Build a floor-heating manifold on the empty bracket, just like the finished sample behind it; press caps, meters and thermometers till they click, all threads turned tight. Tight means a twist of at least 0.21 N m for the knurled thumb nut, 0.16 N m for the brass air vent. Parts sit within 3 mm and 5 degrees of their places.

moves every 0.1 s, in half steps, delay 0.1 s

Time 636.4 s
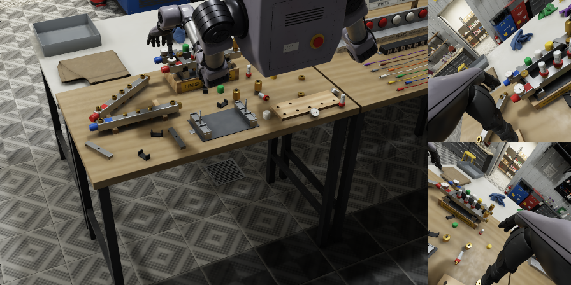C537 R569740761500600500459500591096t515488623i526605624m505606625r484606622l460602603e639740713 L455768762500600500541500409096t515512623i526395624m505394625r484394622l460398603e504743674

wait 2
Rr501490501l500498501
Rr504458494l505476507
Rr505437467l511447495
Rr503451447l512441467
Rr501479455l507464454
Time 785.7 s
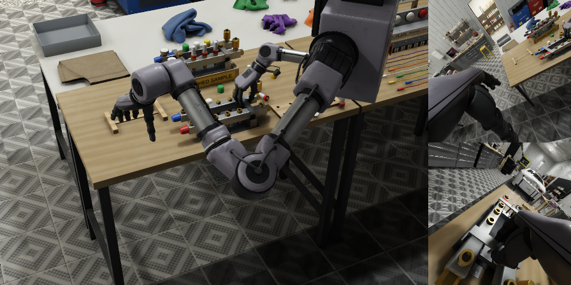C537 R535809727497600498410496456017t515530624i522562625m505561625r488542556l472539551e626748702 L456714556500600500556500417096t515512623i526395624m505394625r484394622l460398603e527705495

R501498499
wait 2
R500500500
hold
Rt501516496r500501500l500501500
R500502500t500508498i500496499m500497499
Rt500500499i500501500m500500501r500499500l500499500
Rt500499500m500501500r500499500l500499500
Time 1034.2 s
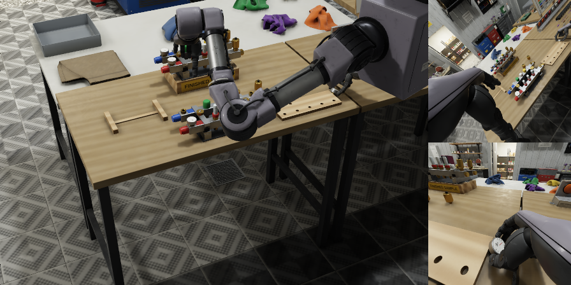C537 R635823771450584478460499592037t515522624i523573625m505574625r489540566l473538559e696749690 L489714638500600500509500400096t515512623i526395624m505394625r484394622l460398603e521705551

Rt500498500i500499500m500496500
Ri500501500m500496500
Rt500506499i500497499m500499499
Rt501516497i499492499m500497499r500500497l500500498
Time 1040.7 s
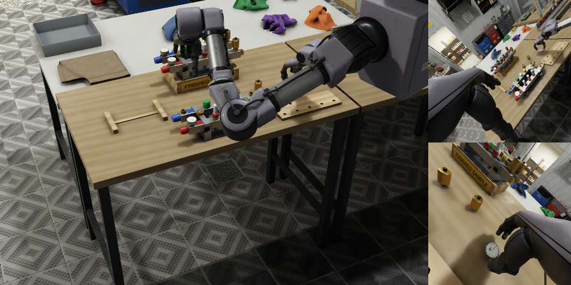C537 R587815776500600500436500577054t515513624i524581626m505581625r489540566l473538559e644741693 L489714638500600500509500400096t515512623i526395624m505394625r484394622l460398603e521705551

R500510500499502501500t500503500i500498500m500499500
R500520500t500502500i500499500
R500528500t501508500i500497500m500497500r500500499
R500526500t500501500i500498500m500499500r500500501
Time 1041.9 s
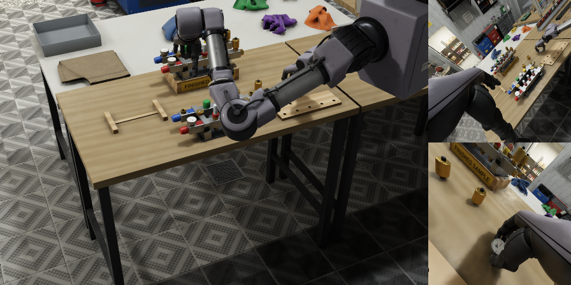C537 R587822776500600500438500578034t515521624i522569625m505570625r489540567l473538559e641738697 L489714638500600500509500400096t515512623i526395624m505394625r484394622l460398603e521705551

Rt501509498i500496499m500498499r500500498
Rt501519496i499493498m500495498r500500497l500500498
Rt501517497r500500497
Ri499492498m500494498r500500497l500500497
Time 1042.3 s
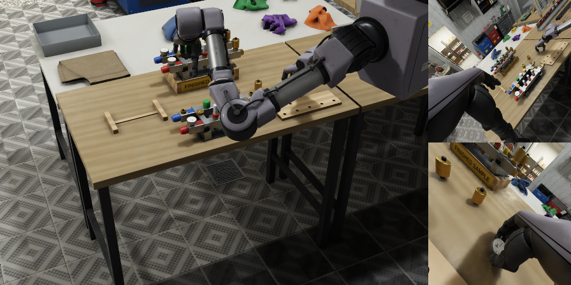C537 R587822776500600500438500578031t515522624i522568625m505569625r489540564l473538558e641738697 L489714638500600500509500400096t515512623i526395624m505394625r484394622l460398603e521705551

R500496500i499491498m500493498r500500497
R500490500r500500497l500500498
R500474500r500500497l500500498
R500458500
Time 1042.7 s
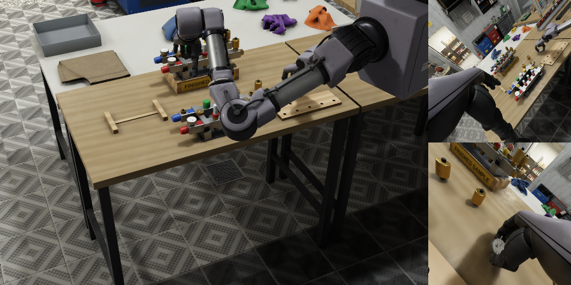C537 R587821776500600500438500578031t515522624i522568625m505569625r489540561l473538555e641738696 L489714638500600500509500400096t515512623i526395624m505394625r484394622l460398603e521705551

R500442500r500501497l500501498
R500432500
R500426500t502517496r500501498l500501498
R500426500t502519495i499490498m500492497r500501498
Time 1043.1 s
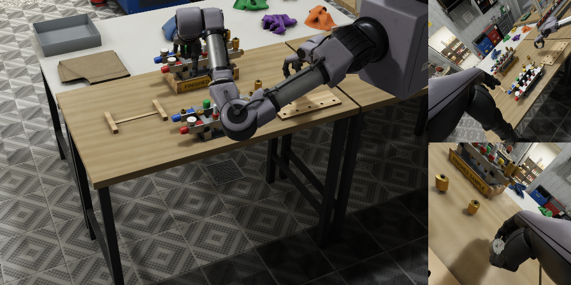C537 R587808776500600500438500578031t515522624i522568625m505569625r488541557l473538553e645743691 L489714638500600500509500400096t515512623i526395624m505394625r484394622l460398603e521705551

R499430501t502521495m500491497r500501499l500501499
R499438501i499489497r500501499l500501499
R500458500l500501499
R500478500
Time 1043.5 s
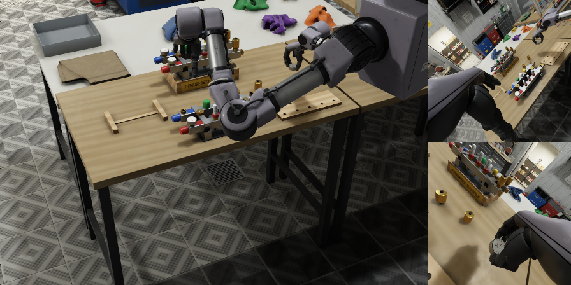C537 R587795776500600500438500578030t515523624i522568626m505569625r488542556l472539551e646744689 L489714638500600500509500400096t515512623i526395624m505394625r484394622l460398603e521705551

R500490500
hold
hold
hold
B500500503
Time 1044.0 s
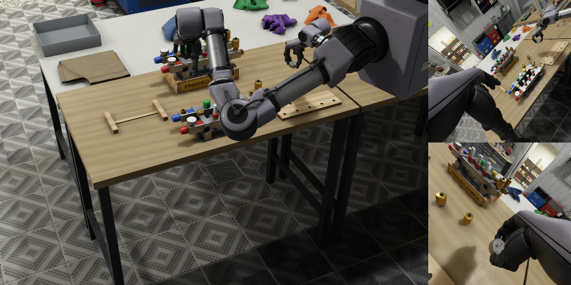C537 R587792776500600500438500578030t515523624i522567625m505569625r488543556l472540551e646744689 L489714638500600500509500400096t515512623i526395624m505394625r484394622l460398603e521705551

B502500511
B504501522
R497500500 B506501534
B507501546
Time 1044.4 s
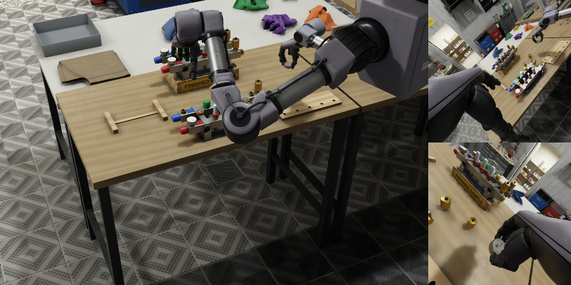C537 R582792775500600500435500576030t515523624i522567625m505569625r488543556l472540551e643744690 L487714634500600500512500401096t515512623i526395624m505394625r484394622l460398603e522705548

B508501555
B510502564
B511502570
B512503577
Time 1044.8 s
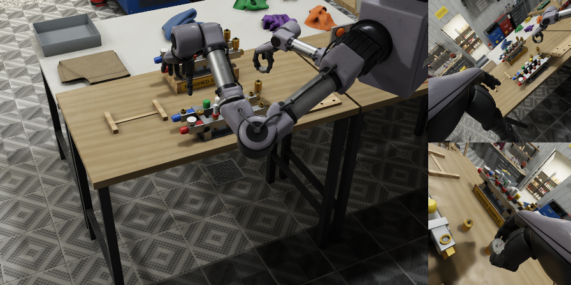C537 R555793766500600500425500566030t515523624i522567625m505569625r488543556l472540551e628744691 L483714612500600500528500404096t515512623i526395624m505394625r484394622l460398603e531705532

B512503579
Rt503521494 B512503581
B512502580
B512502577
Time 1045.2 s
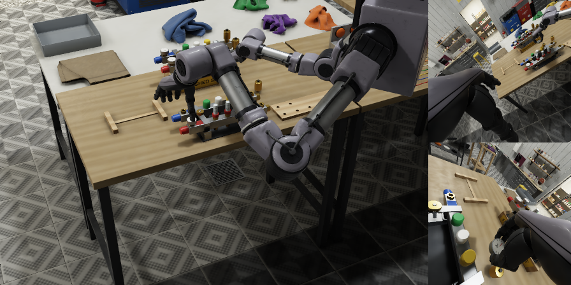C537 R513792741500600500410500544030t515523624i522568625m505569625r488543556l472540551e606744689 L483714574500600501551500414096t515512623i526395624m505394625r484394622l460398603e548705511

B512502574
B510502567
B509502559
B508501551
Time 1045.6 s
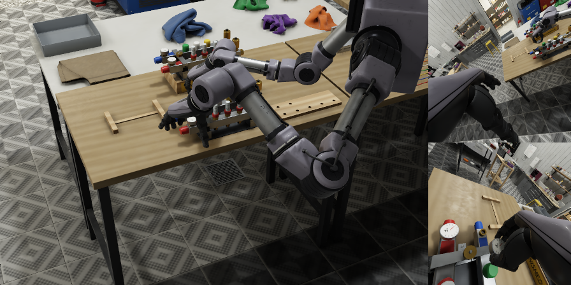C537 R488792717500600500404500526030t515523624i522568625m505569625r488543556l472540551e586744682 L489714548500600501566500425096t515512623i526395624m505394625r484394622l460398603e568705496

B506501539
B504501528
B502501516
hold
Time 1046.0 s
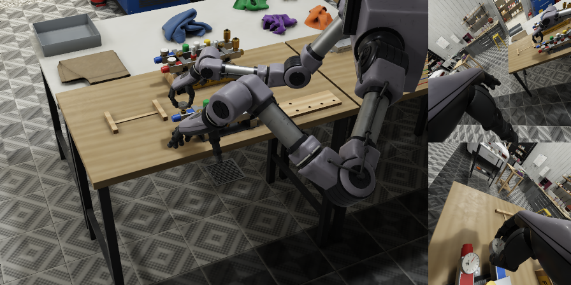C537 R474792699500600500401500514030t515523624i522568625m505569625r488543556l472540551e576744676 L497714531500600501575500434096t515512623i526395624m505394625r484394622l460398603e580705490

hold
hold
hold
hold
R500502508500496500500
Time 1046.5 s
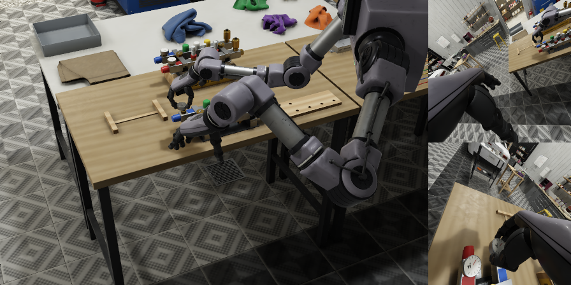C537 R473792697500600500401500513030t515523624i522568625m505569625r488543556l472540551e575744676 L497714530500600500576500435096t515512623i526395624m505394625r484394622l460398603e581705489

R500506517500488500500
R499514538501476499500
R500520554501466499500
R501528557501466499500
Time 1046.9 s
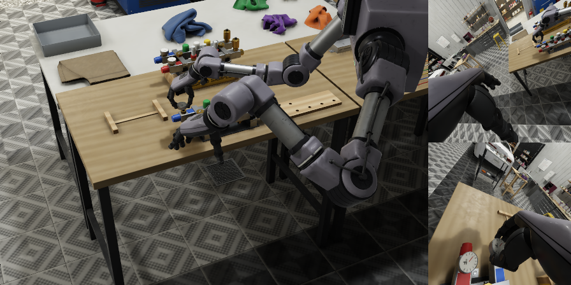C537 R473794700500600500400500507030t515523624i522568625m505569625r488543556l472540551e574743680 L497714530500600500576500435096t515512623i526395624m505394625r484394622l460398603e581705489

R500530545500472500500
R500524525500484500500
R500514511501492501500
R501508501
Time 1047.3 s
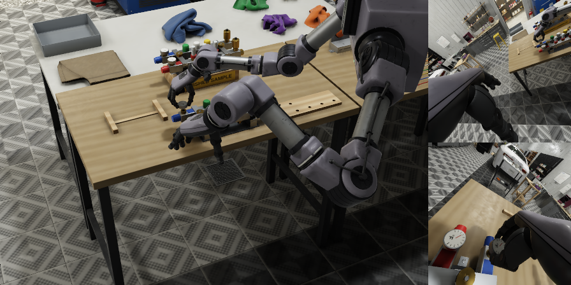C537 R473800711501600501401501484030t515523624i522568625m505569625r488543556l472540551e571740689 L497714530500600500576500435096t515512623i526395624m505394625r484394622l460398603e581705489

R500504500500500500500
R500500500
hold
hold
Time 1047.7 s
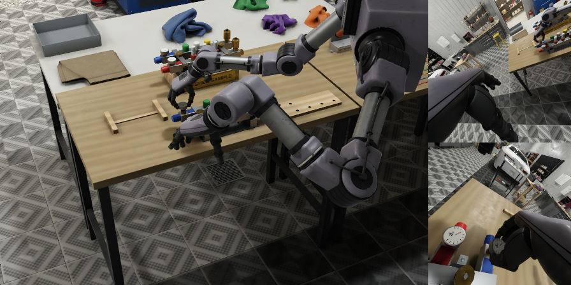C537 R473801711501600501401501483030t515523624i522568625m505569625r488543556l472540551e571739690 L497714530500600500576500435096t515512623i526395624m505394625r484394622l460398603e581705489

hold
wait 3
R500500500499502501500
R503502500499508504500
R504502501499508504500
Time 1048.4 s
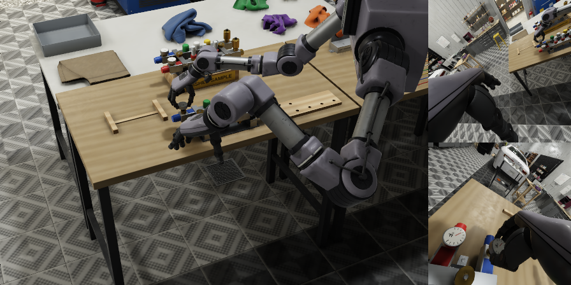C537 R473801711500600501401500484030t515523624i522568625m505569625r488543556l472540551e571740690 L497714530500600500576500435096t515512623i526395624m505394625r484394622l460398603e581705489

R503502500
R499500501
R499504501
R500508500
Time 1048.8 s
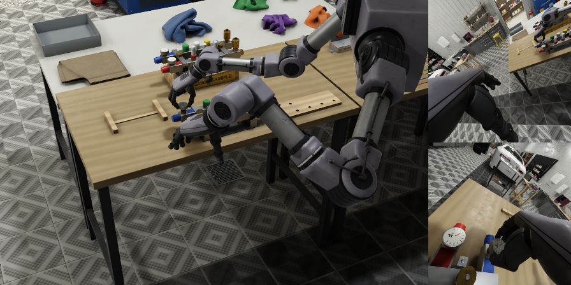C537 R473801711498600500401499487030t515523624i522568625m505569625r488543556l472540551e573741689 L497714530500600500576500435096t515512623i526395624m505394625r484394622l460398603e581705489

R500510500
R500510500
R500512500
R500514500
